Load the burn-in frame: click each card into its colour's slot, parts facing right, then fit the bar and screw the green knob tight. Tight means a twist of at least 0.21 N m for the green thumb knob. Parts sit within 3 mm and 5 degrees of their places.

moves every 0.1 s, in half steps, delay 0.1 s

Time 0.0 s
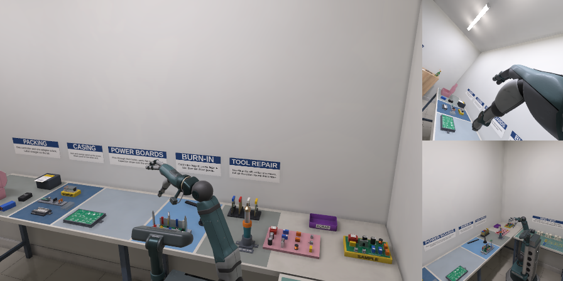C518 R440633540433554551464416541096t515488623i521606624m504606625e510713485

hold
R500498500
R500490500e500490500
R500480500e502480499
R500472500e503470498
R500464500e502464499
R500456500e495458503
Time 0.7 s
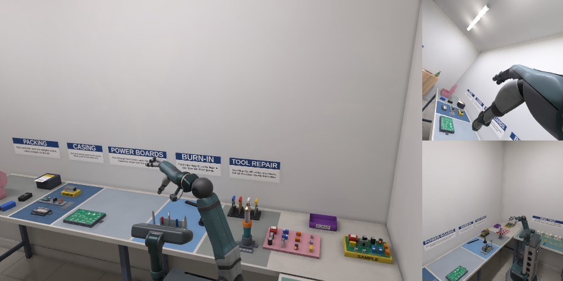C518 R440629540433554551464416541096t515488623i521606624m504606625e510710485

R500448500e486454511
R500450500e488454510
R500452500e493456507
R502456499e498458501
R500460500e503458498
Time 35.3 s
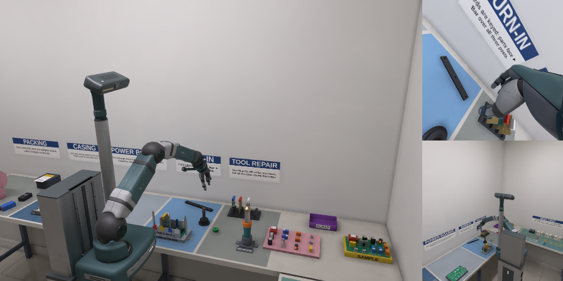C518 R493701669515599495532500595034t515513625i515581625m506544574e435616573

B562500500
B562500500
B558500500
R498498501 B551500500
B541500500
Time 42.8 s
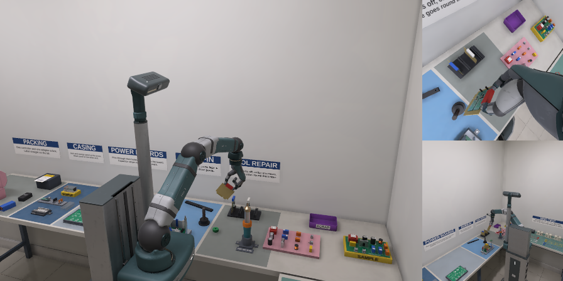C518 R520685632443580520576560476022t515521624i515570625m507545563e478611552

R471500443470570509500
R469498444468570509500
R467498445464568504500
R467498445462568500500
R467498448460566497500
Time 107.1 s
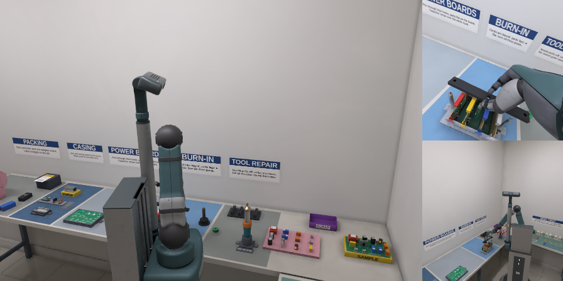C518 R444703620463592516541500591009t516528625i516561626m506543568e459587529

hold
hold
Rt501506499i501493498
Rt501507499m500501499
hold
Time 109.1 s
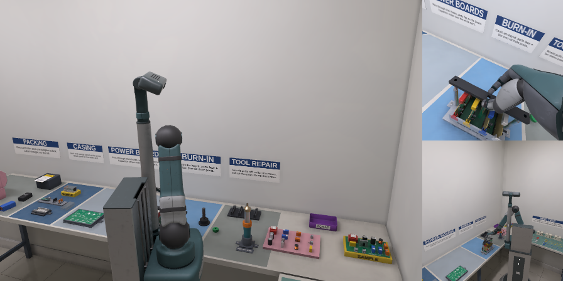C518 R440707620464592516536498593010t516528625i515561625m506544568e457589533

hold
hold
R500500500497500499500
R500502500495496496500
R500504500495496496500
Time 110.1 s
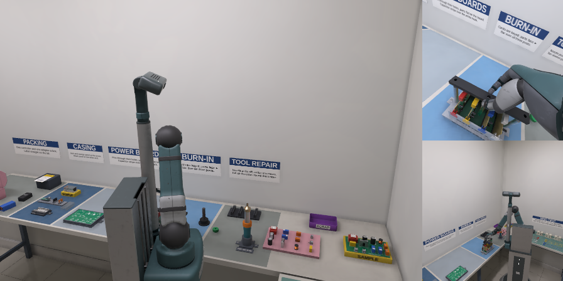C518 R441710620466593512534500594010t516528625i515561625m506544568e457589535

R500508500
R500508500
R499510498
R499510498
R500508500
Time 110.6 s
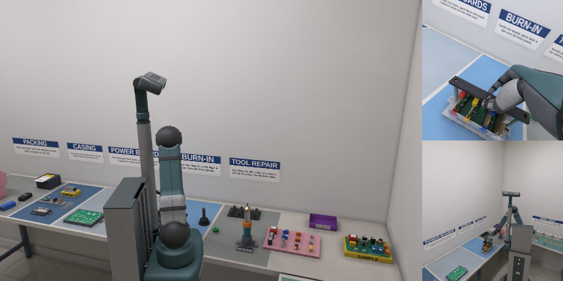C518 R440712620466593512534500594010t516528625i515561625m506544568e457590538

R500508500
R500508500
hold
hold
Rt501504499i501496499
Rt500501500i500498500
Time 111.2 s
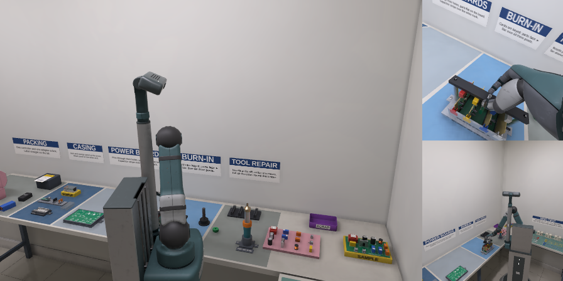C518 R440714620466593512534500594010t516527625i515561626m506544568e457591539

Rt500499500i500501500
Rt500497500i500503500
Rt500495500i500505500
Rt500486499i500517499m500500502
Ri500517500m500499504
hold
Rt500497500m500500504
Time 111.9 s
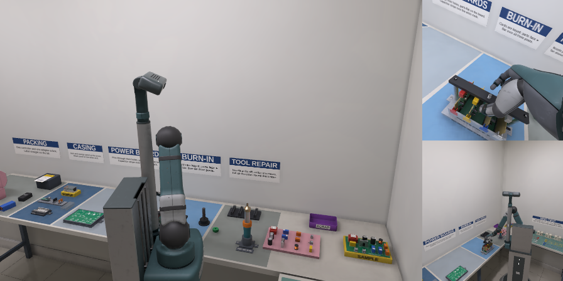C518 R440714620466593512534500594031t516514624i516578625m506544571e457591539

hold
R500496500
R500476500m500500501
R504452500
R532444501500500493500
R566448503499502487500
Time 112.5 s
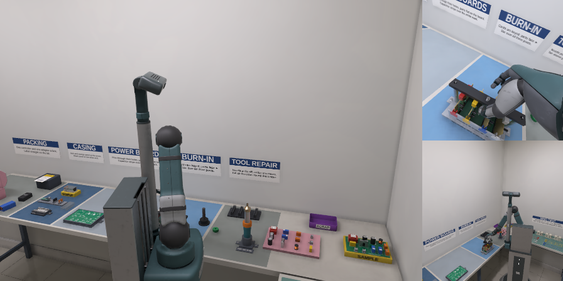C518 R441709620466593512534500594034t516513624i516581626m506544574e457589535

R594466507496504483500
R611484507494502480500
R620494507493502478500
R623496507493502478500
R625498506492500479500
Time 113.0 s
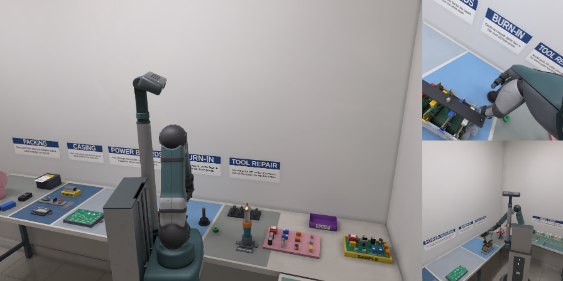C518 R465702621481598509535498593034t516513624i516581626m506544574e463587528

R626498508492500479500
R619512508491500482500
R608532505492498484500
R575560502492498488500
R540582500
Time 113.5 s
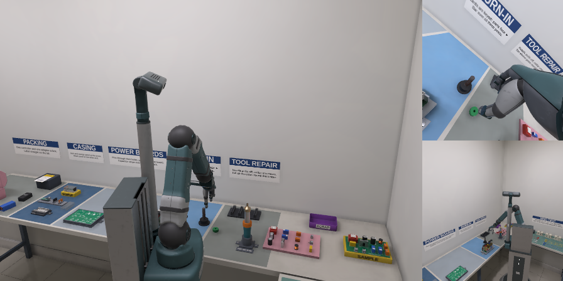C518 R495704623497600502535499594034t516513624i516581626m506544574e470590534

R516594499
R508594497
R502586496
R501576497
R500556500
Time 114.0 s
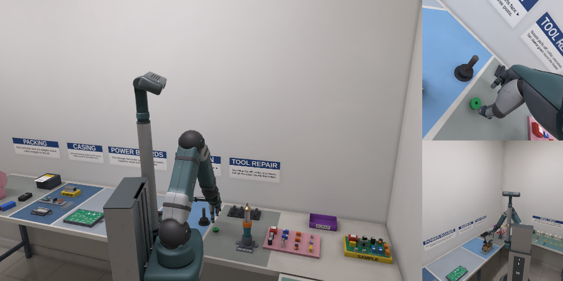C518 R500727623500600500535501594034t516513624i516581626m506544574e478599551

R500534500
R499516498
hold
hold
hold
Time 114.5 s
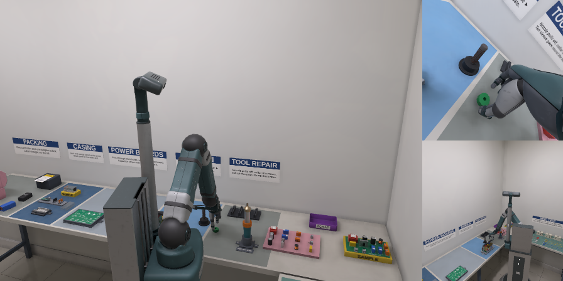C518 R500736623500600500535500594034t516513624i516581626m506544574e480605557

hold
R502502499
R502506499
R502508499
R500510500
R500510500
R500510500
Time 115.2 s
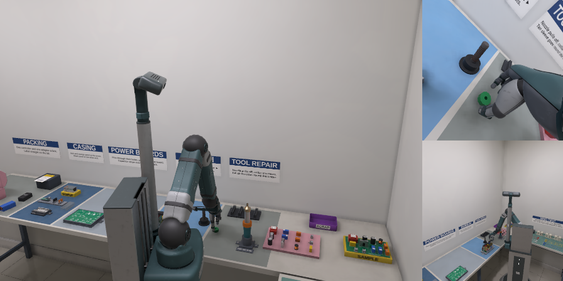C518 R500738623500600500535500594034t516513624i516581626m506544574e480606558

R502510499
R502508499
R500508500
R500508500
R500510500
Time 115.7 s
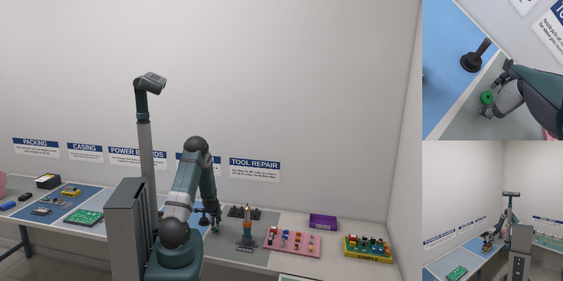C518 R500740623500600500535500594034t516513624i516581626m506544574e481607559

R500510500
R500508500500500500500
hold
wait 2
Rt500505500i500495500
hold
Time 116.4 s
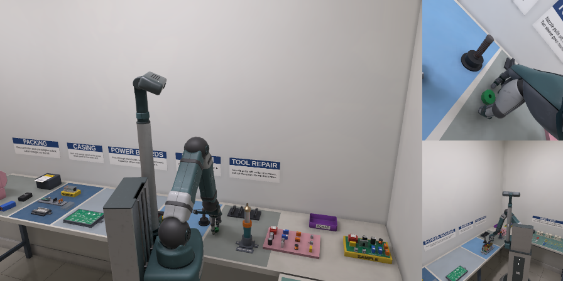C518 R500742623500600500535500594034t516513624i516581626m506544574e481609561

Ri499495500
Rt499504500i499495500
Rt500504500i500495500
Ri500494500
Rt500504500i500494500
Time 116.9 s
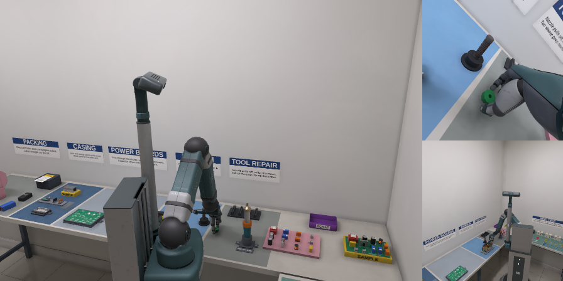C518 R500742623500600500535500594024t515519624i515573626m506544574e481609561

Rt500504500i500494500
Rt500504500i500494500
Rt500505500i500494500
Rt500503499i501496499
Rt500508498i501492497m500500498
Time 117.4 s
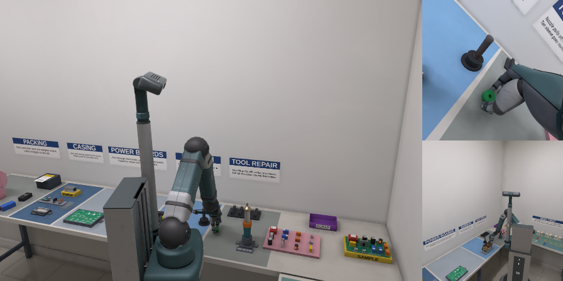C518 R500742623500600500535500594017t516523625i515566626m506544574e481609561

Rt501513497i502488496m500500497
Rt501514497i502488496m500500497
R500488500i502487497m500500497
R500466500m500500497
R499438498m500500497
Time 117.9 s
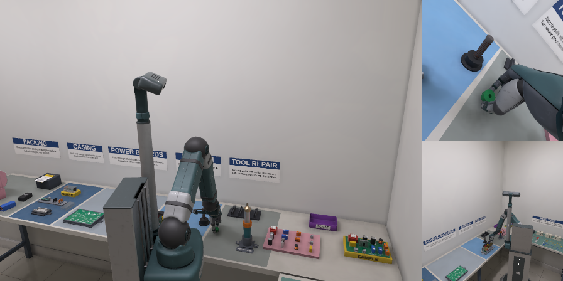C518 R500741623500600500535500594015t516524624i516565625m506544571e481608560

R500410500m500500497
R502394499
R502386499m500500497
R513392499500502500500
R537404495500508500500m500500497
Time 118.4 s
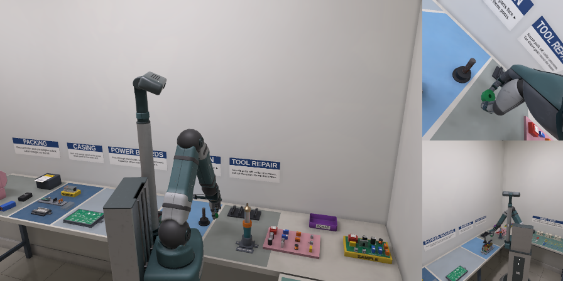C518 R500718623500600500535500594015t516524624i516565626m506544567e475595544

R557428492500512500500
R566460491500514500500
R560484493500512500500m500501499
R543498494500510500500
R526500496
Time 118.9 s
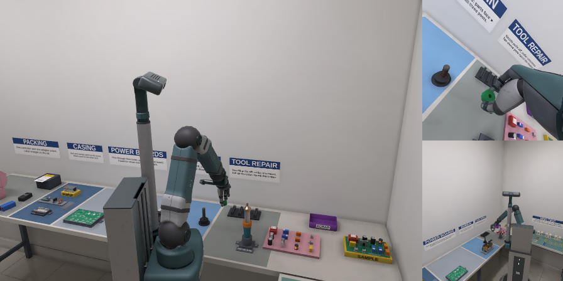C518 R513702621500600500544500590015t516524624i516565626m506544564e475590534

R512500497
hold
hold
hold
B498500499
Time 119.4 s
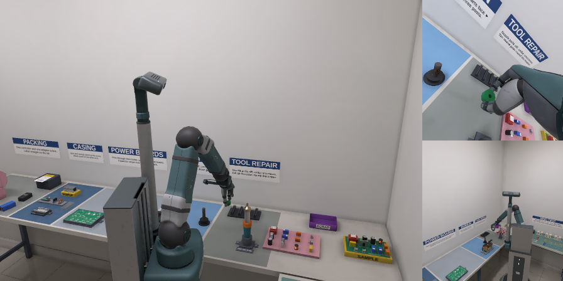C518 R517702621500600500546500589016t516524624i516565626m506545563e476591535

B492500498
B482500496
B471500497
B461500499
B452499498
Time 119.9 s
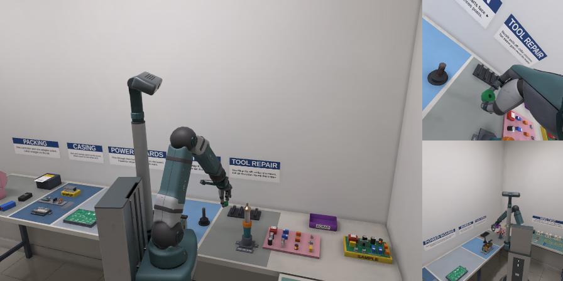C518 R511702619500600500549500587016t516524624i516565626m506545563e470591534

B445499495
B439499491
B435499488
B432499486
B431500484
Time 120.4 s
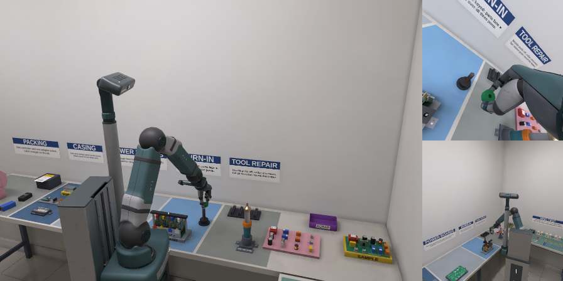C518 R485702619500600500552500585016t516524624i516565626m506545563e442591536

B431500483
B432500484
B436499485
B442500484
B449500484
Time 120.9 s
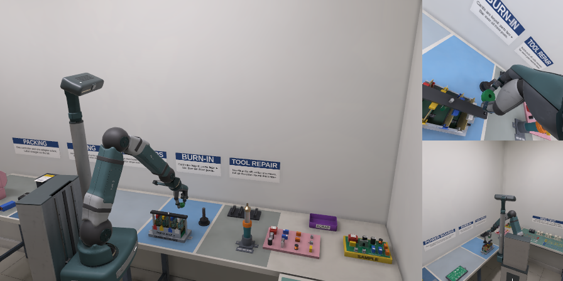C518 R455702619500600500557500582016t516524624i516565626m506545563e408591539

B457500487
Rt502514497i501488496 B466499491
B475499493
B485499494
hold
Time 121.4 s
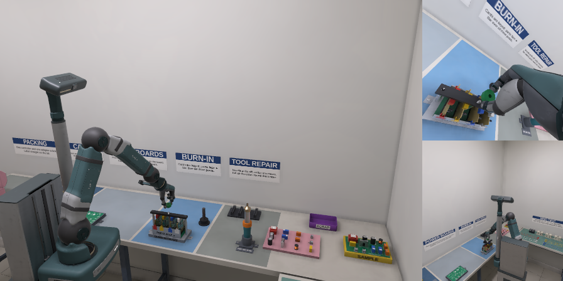C518 R440702620500600500560500580016t516524624i515565625m506545563e387591541

hold
hold
hold
hold
hold
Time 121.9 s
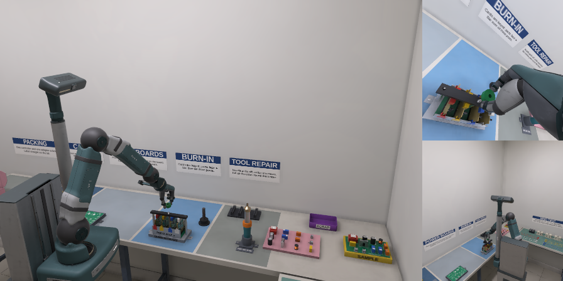C518 R440702619500600500560500580016t517524624i515565625m506545563e386591541

R504512500 B500500500
R508522497500502500500
R508522497
R505516497
hold
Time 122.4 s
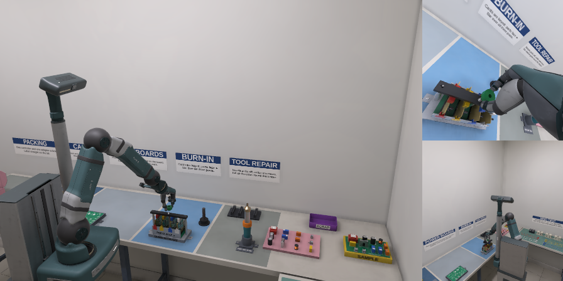C518 R442706619500600500561500579016t517524624i515565625m506545563e388592543

Rt500513497
hold
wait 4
R498500501
R497502502
R495504503
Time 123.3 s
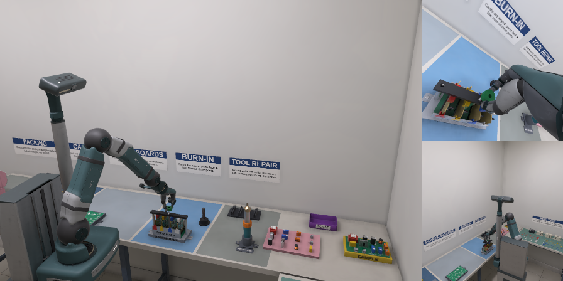C518 R442706619500600500561500579016t516524624i515565625m506545563e389592544

R494506502500498500500
R496506500
R498506501
R500506500
R500508500t499513497
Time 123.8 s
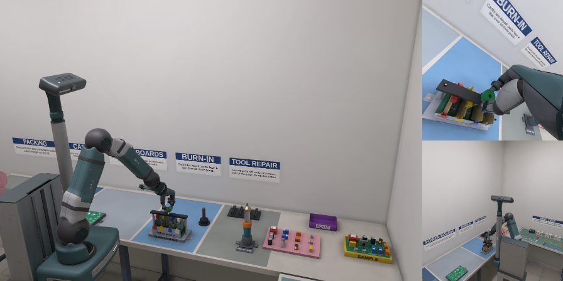C518 R441708620500600500560500580016t516524624i515565625m506545563e389593544

R499508498
R500508500
R500506500
hold
hold
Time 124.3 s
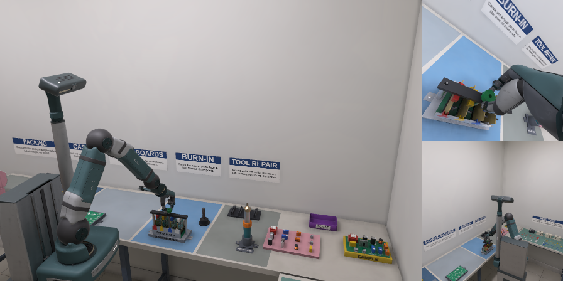C518 R441710620500600500560500580017t515523624i515566626m506545563e390593546

Rt500507499i501494499
Rt500499500i500499500
Rt500498500i500502500
Rt500496500i500504500
R500502500t500490500i500512500m500500502
Rt500478500i500524500m500499506
Rt500483500m500500506
Rt500490500m500500506
Ri500503500m500500505
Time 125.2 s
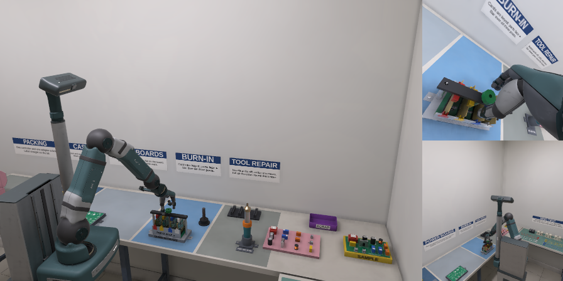C518 R441710620500600500560500580046t515505625i515587626m506544568e390593546

Rm500499504
R495498492m500499503
R484496479
R483494466500502500500
R491496456500504500500
